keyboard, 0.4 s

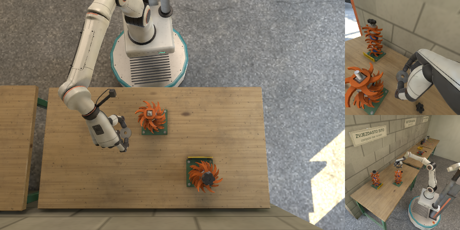R -202 969 90, 33 94 7, 19 1 -98, 24, tips 23 35 155, 24 96 156, 9 64 89, -14 61 79, -31 60 72. Base. Camera 1214, 0 98 17, 100 0 0

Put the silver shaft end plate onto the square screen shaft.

> d38 r52 w29 e15 x16
